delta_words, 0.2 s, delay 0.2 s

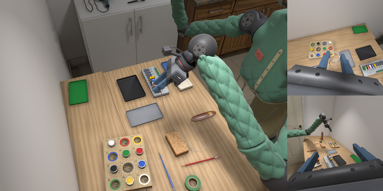R 120 532 1193, -22 7 -97, -90 -41 17, 110. L 40 590 562, -66 75 -5, 9 16 98, 34. Camera 1758, -1 75 66, 100 1 0

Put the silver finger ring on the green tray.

R right 1 up 1 tipaway 0 L left 82 down 18 away 54 cw 2 close 6
